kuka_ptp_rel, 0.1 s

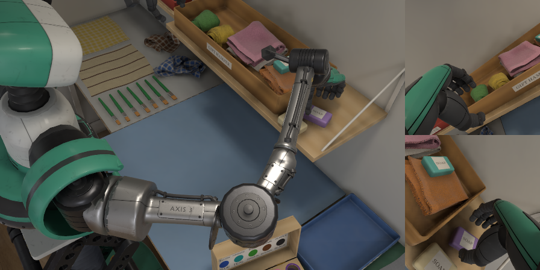R joints 96 50 -74 85 75 -72 15, 606 -233 430, 8 -8 -99, 94 33 5, 56, tips 15 12 124, 21 82 125, 4 82 125, -12 83 121, -27 85 109. L joints 95 68 -59 133 58 -84 60, 455 193 521, 43 0 -90, -90 1 -43, 49, tips 15 -15 124, 21 -79 125, 4 -79 126, -13 -80 121, -28 -82 109. Torso joints 348. Base. Camera -26 -653 1092, 38 55 -75, 83 -56 1

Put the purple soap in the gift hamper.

R: PTP_REL {A1 -0.01, A2 0.09, A3 0.02, A4 0.08, A5 0.03, A6 0.01, A7 0.00}
L: PTP_REL {A1 0.05, A2 -0.06, A3 0.01, A4 0.04, A5 0.00, A6 -0.10, A7 0.05}
L: GRIP(49.5)
